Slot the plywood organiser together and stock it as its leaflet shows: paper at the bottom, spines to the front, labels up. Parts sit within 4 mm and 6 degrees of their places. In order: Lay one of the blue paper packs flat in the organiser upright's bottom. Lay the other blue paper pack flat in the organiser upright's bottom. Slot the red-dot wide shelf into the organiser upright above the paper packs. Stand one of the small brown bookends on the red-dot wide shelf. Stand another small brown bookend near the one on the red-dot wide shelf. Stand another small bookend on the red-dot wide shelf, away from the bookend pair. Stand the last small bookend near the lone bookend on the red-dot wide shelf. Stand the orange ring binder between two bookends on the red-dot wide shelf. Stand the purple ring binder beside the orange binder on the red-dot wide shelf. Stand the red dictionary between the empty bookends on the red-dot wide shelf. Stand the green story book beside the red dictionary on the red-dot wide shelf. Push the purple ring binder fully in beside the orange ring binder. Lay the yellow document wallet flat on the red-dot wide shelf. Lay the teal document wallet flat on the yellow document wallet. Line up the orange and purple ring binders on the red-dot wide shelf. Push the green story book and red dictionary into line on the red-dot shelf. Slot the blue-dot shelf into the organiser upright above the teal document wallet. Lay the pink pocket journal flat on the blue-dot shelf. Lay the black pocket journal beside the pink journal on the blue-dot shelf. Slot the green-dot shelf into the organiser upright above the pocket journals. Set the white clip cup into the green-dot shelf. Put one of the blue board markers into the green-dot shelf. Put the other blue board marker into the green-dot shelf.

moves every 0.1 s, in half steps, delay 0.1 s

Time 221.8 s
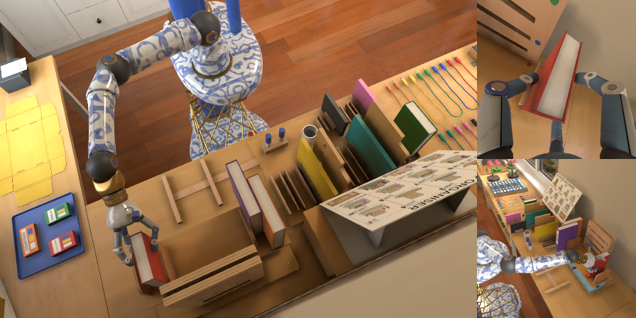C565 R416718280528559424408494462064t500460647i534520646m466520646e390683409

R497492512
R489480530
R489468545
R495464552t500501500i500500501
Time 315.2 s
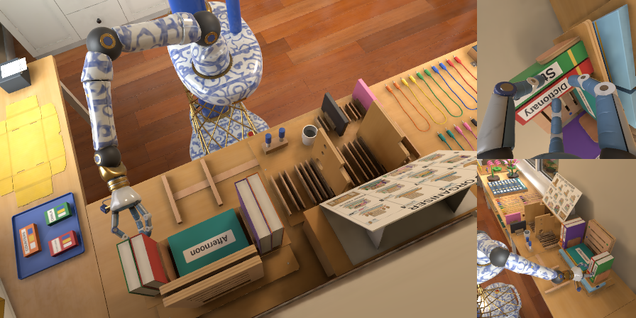C565 R408732295536538415572547552044t500470647i526515647m474515646e389667419

hold
hold
R503500493
R505500487
R508500486
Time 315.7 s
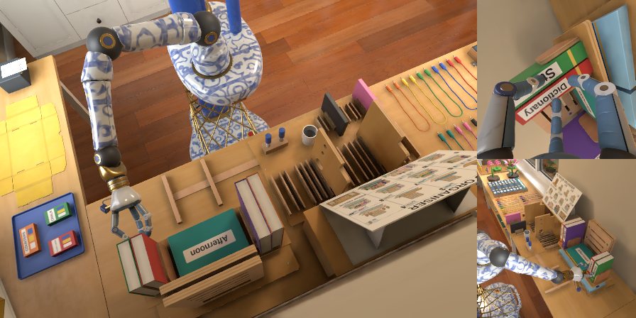C565 R408732295537538415572546552044t500470647i526515647m474515646e389667418

R505498487
R503498493
hold
R499500508t500499500
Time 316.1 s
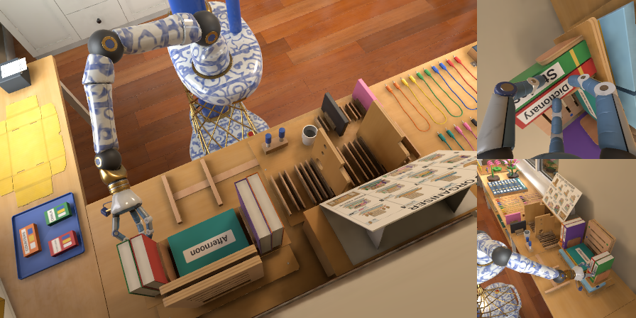C565 R409732292537538415572546552043t500471647i526515647m475515646e391667416

R495500517e488500519
R493498517e489500517
hold
R500500500
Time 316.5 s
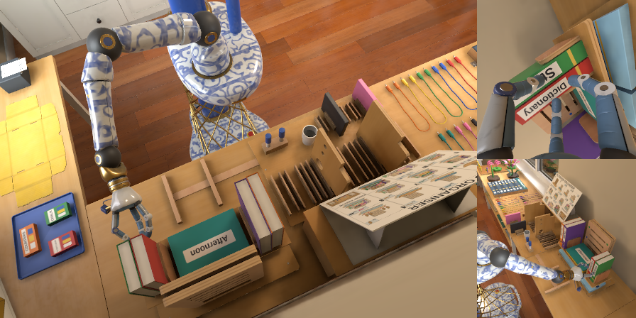C565 R408732295536538415572546551044t500470647i526515647m474515646e389667419

hold
hold
hold
R504484517500498500500t500502499i498499499m501499499
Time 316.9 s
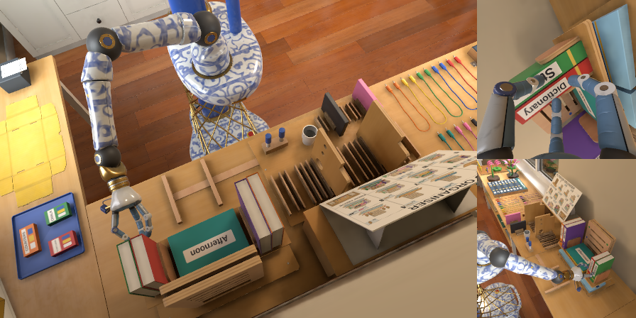C565 R408732295537538415572546552044t500470647i526515647m474515646e389667419

R512468533501496498500t500507498i492495497m508495497
R534446538502490496500t500505500i496498500m504498500
R557432530502484496500m502499501
R573426527503482497500t500502501i499500502m501499502
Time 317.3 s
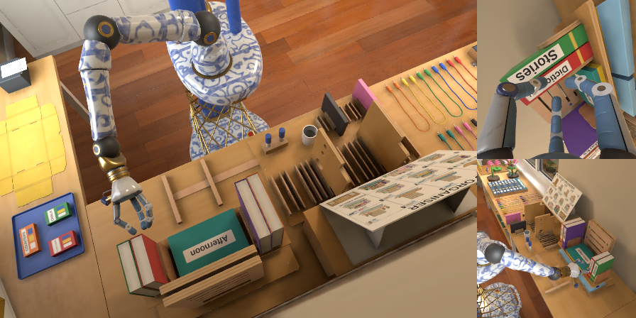C565 R413724301541538417570545555033t500475646i521512646m479512645e390661423

R578426526504482495500t500506498i492495497m508495497e538438514
R580430525503484493500t500501500i499499500m501499500e535446515
R583434524502484494500m500500501e538448514
R589438525502486494500t500498501
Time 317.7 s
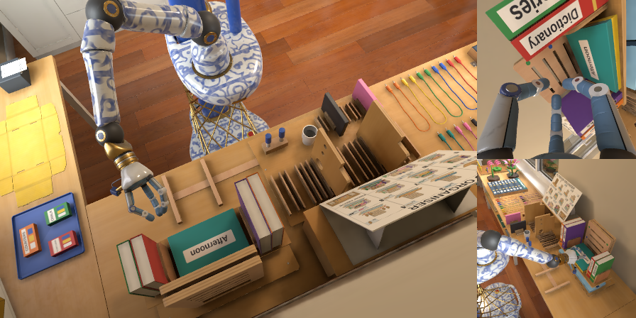C565 R429709307552538423565541564026t500478646i518510645m482510645e398647426

R591442526502486494500m499501501
R591446526503488493500
R594452524505490493500
R598456524504490495500
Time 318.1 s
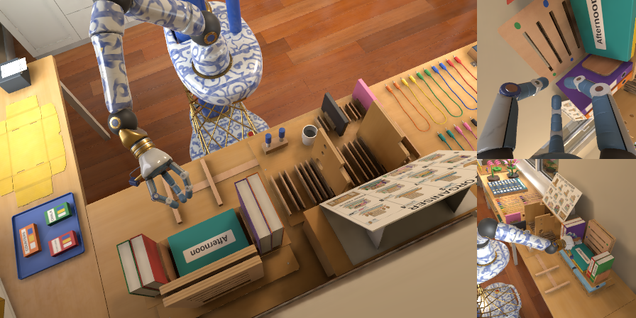C565 R449697312559537429561537570030t500477646i520511646m480511647e406637429

R600460525504490495500e535474510
R602466526502492494500
R600474525502496494500
R604478527504496495500
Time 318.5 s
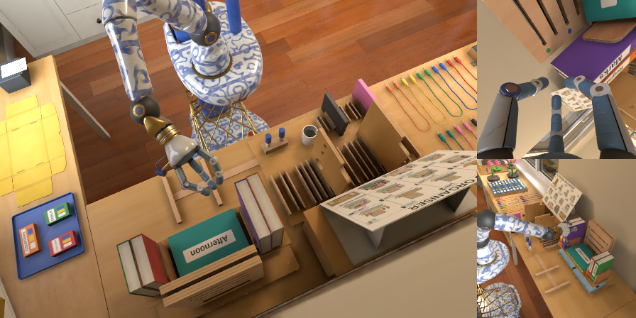C565 R470689317565537433558533574030t500477646i520511646m480511647e414631431

R606482527504496495500
R605486529504498495500e515494495
R605492529504500495500e501504487
R605496529e508504482
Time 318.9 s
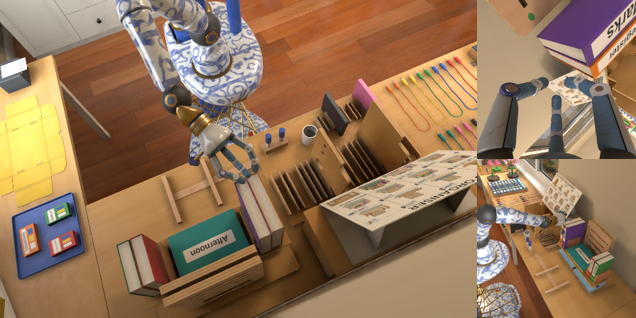C565 R492685323567536435558529576030t500477646i520511646m480511647e420628432

R608504533503500497500e551484487
R606510536504500495500e595464501
R605510538e611460510
R601510538502502496500e604470511
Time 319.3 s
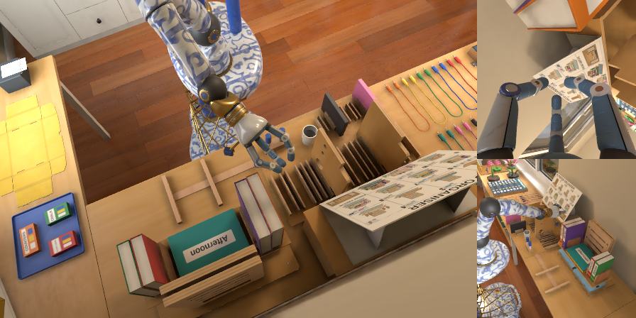C565 R515687330567536436559526576030t500477646i520511646m480511647e430625429

R598514539503504497500e593480511
R599518544503506497500e583488509
R599520548503504497500
R595524553503504497500
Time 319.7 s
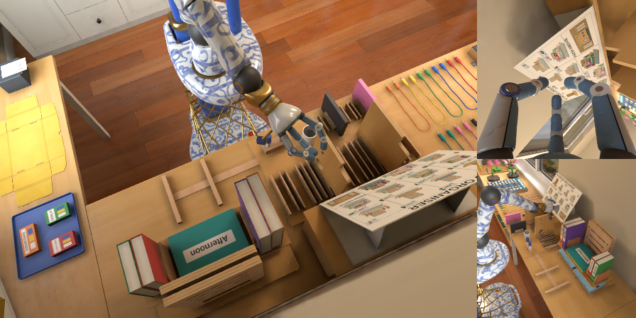C565 R536690338566536434562524575030t500477646i520511646m480511647e450620431

R591528556502504496500
R590530560502504496500
R586532564503504497500
R581534571
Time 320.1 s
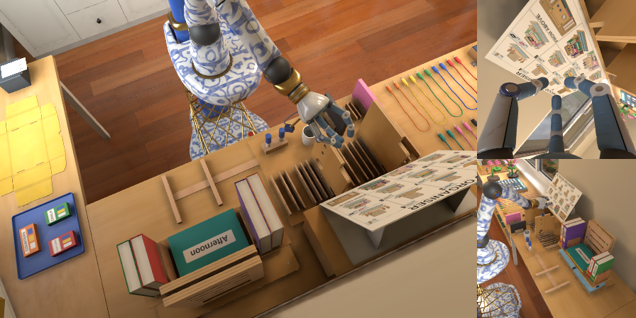C565 R555696350565535433564521574030t500477646i520511646m480511647e464620431

R577534576503504499500e552512496
R571536580503504499500
R563538581503504497500
R557540587502504496500
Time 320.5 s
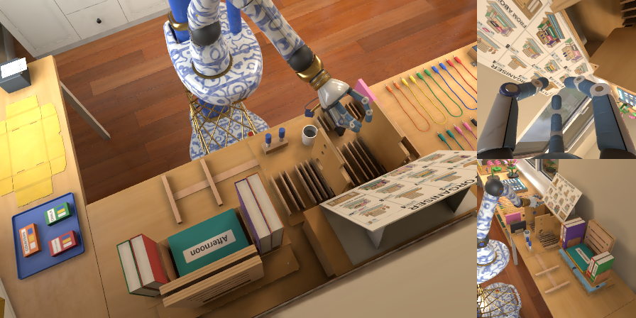C565 R570703366564536432566520572030t500477646i520511646m480511647e475623431

R549540590501506498500
R540540595503506499500
R533542596503508497500
R522546596504510495500e559530503
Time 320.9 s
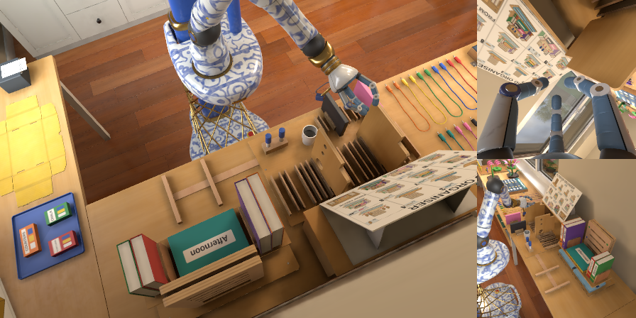C565 R580712385561536430570518570030t500477646i520511646m480511647e487627432

R516552596504512495500e566536504
R511560592504518495500e579548509
R512566585505524493500e590562514
R518572564506532492500
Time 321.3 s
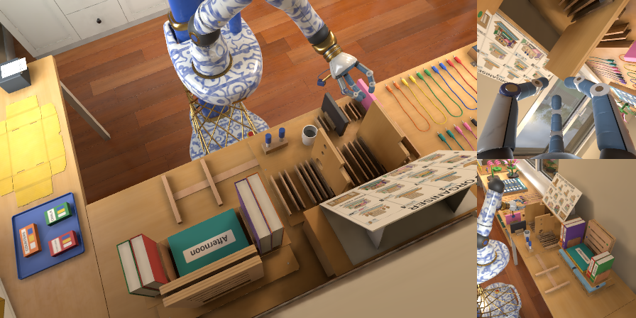C565 R583724405554535424577514562030t500477646i520511646m480512647e501634433

R524578541506536492500
R535578515504536491500
R543570496503532493500
R541556485502524494500
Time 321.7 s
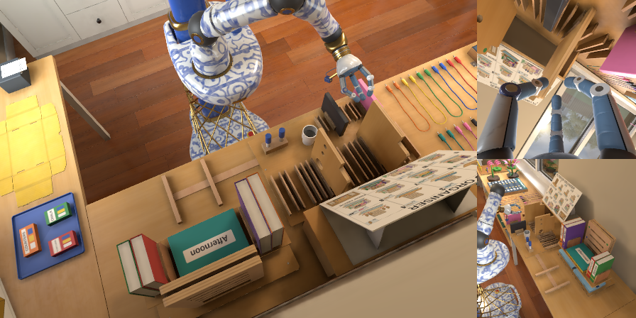C565 R588739412536535413591507541030t500477646i520511646m480512647e520652437

R533540484502516496500
R518520488501508498500
R506504496501502498500
hold
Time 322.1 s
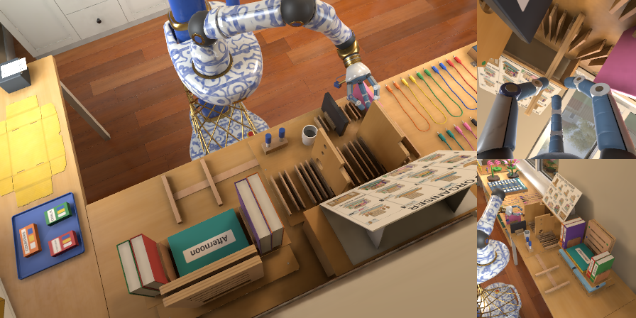C565 R594747409527535410595505530030t500477646i520511646m480512647e528664439

R500498500
hold
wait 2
R503496477497502501500
R505496457497502503500
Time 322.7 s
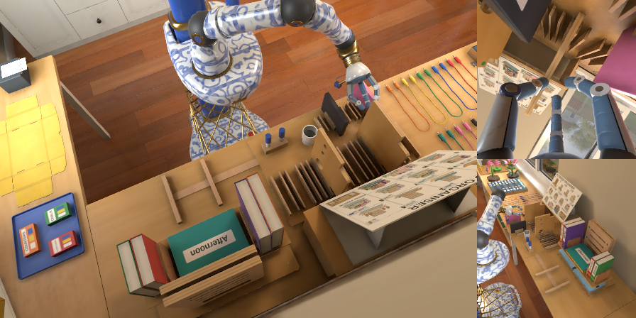C565 R594747409528535410595504531030t500477646i520511646m480512647e528664438

R510506446e498514475
R514514447e498520473
R517518444
R516518448
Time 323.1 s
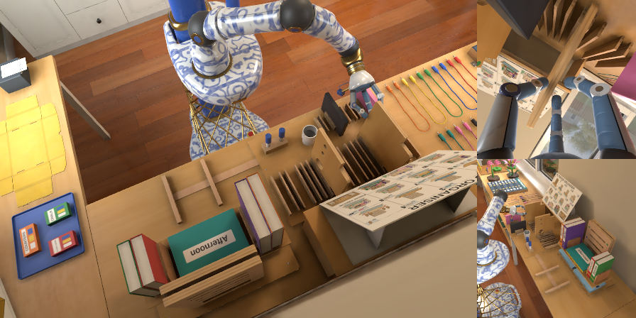C565 R596748399526534410595506530030t500477646i520511646m480512647e528667434

R512518451
R511516459
R510512465
R507510473
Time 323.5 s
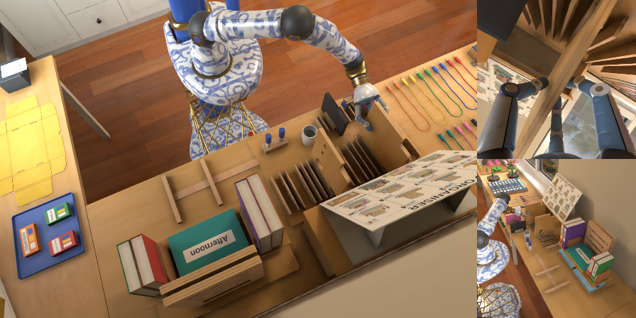C565 R599752389526534410595506530030t500477646i520511646m480512647e528671431

R503506484
R500500494
R500498500
Rt500502500i498499500m503498500
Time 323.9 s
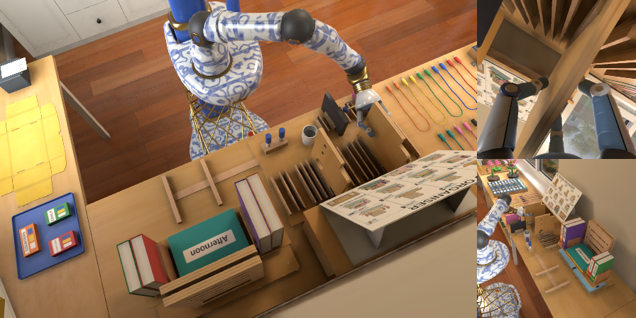C565 R600753385526534410595506530030t500477646i520511646m480512647e528673429

Rt500502499i497499499m504498498
Rt500509497i488493495m513493494
Rt500503500i497499500m501499500
Rt500506498i493496497m507495497
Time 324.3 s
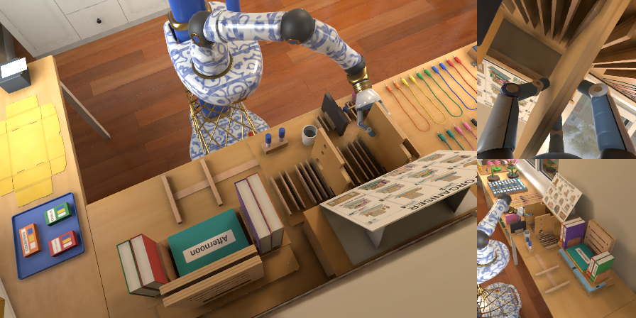C565 R600753385526534410595506530021t500480645i516509645m485509645e528673429

Rt500511495i488493493m513492493
Rt500513493i485491490m516490489
Rt500517490i484489488m517488487
Rt500518489i488489490m513488489
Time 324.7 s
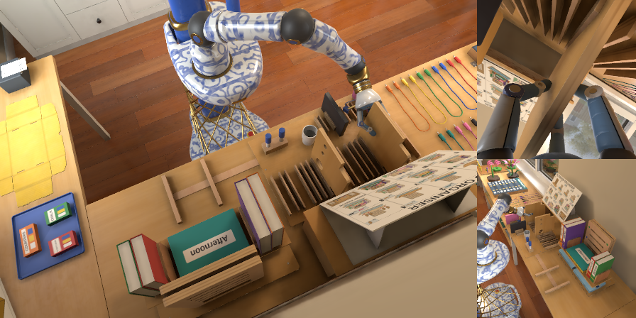C565 R600753385526534410595506530007t500483645i507507641m494506642e528673429

Rt500519490i484488488m517487487
hold
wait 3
R498480504499496497500
R495460507500490496500
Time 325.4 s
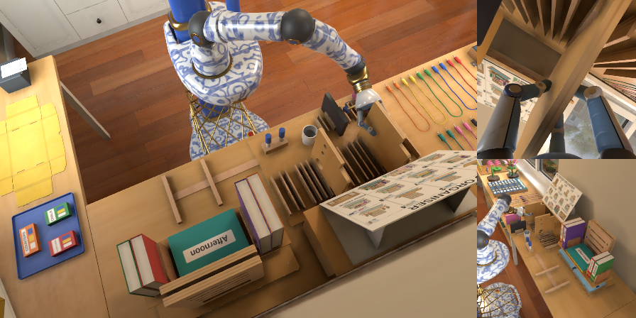C565 R600753385527534410595505530006t500484645i506506641m495506642e528673429

R495444507502486496500
R497438503502488496500
R500442500501492498500e473454493
R500450500e480468496
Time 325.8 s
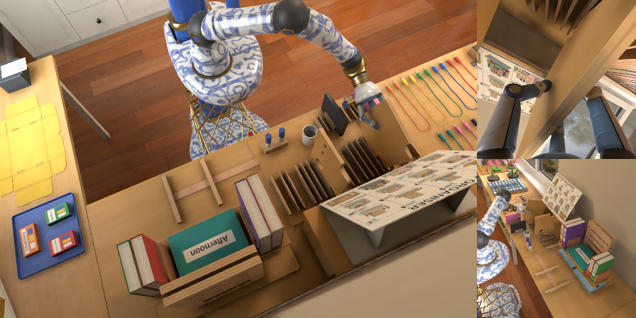C565 R599742386536534413592502539006t500484645i506506641m496506642e523662428

R500470500
R499488502
R500496500
hold
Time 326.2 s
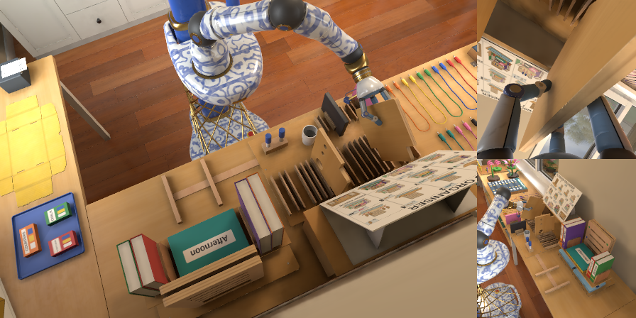C565 R600737386536534413592502539006t500484645i506506641m496506642e520658428

hold
hold
R489478500499508493500
R477456497499516487500
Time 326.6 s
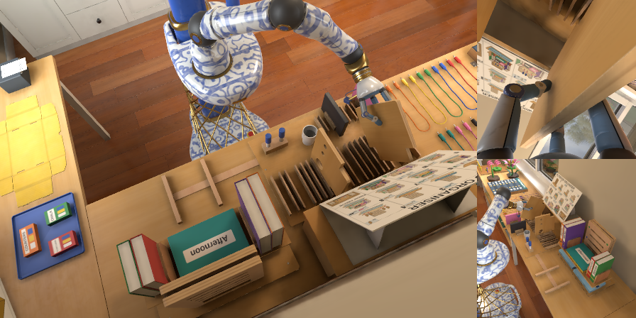C565 R599736386536534413592502539006t500484645i506506641m496506642e520658428

R469438491501522481500
R461428484501528477500
R454426476499530476500
R450428470498528475500
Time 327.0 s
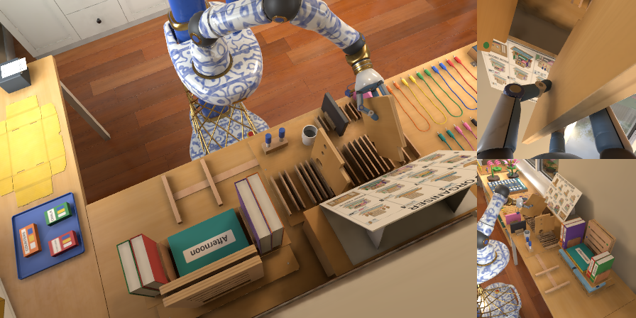C565 R592723383525530408597488522006t500484645i506506641m496506642e516651429

R445432461496528472500
R441436455497528471500e465468490
R434440450495526472500e461468485
R429442446493524471500
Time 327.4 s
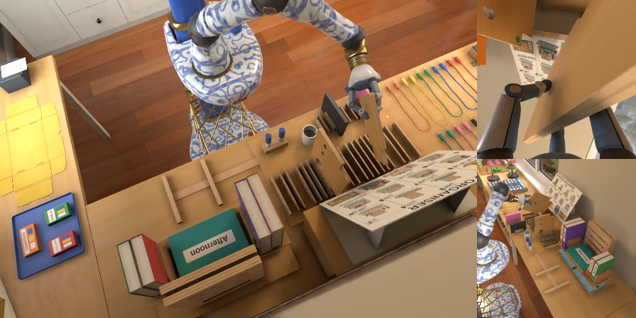C565 R580709375512525404595468504006t500484645i507506641m496506642e509644429

R426448445493522471500
R421452445494522469500
R418456443492520468500
R413460444491516470500
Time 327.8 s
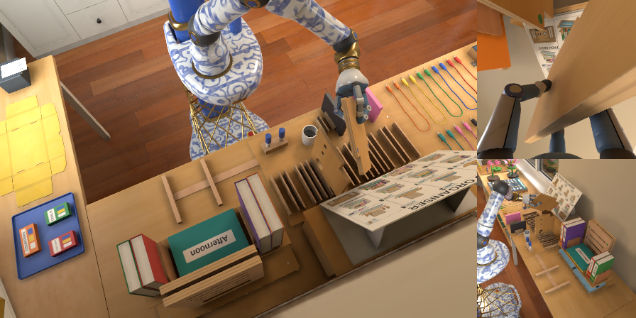C565 R564699363502519402585448492005t500484645i507506641m496506642e500636427

R410464445491514470500
R410466447489512469500
R407468448489508469500
R406472450490506472500
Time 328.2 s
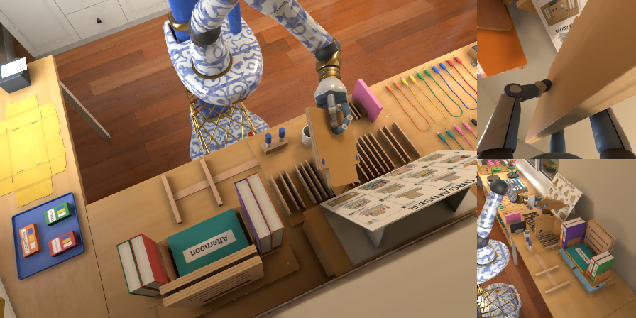C565 R545691351496512401571430489005t500484645i507506641m496506642e489630427

R403474452490504472500e442474508
R402476454490502472500
R399478455493500471500
R398480459493498471500
